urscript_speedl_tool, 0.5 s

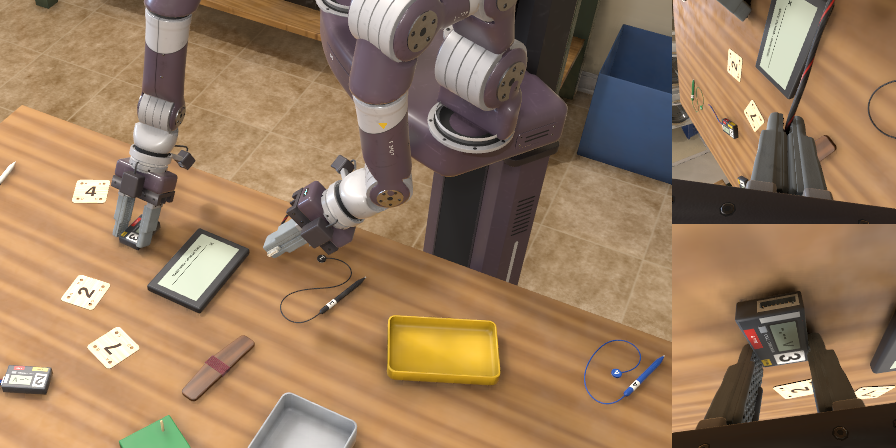R -311 1170 1124, -25 86 -44, 87 0 -49, 39. L -60 1050 993, -72 69 7, 67 72 -20, 5. Base. Camera 1190, 2 71 70, 100 -3 0

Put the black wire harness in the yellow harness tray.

speedl(in_tool([0.003, 0.001, 0.003, 0.01, 0.00, -0.01]), a=5) # right
rq_move(65) # right
speedl(in_tool([-0.074, 0.143, -0.103, -0.30, -0.31, -0.58]), a=5) # left
rq_move(255) # left
set_base([0.000, 0.000, 0.000])
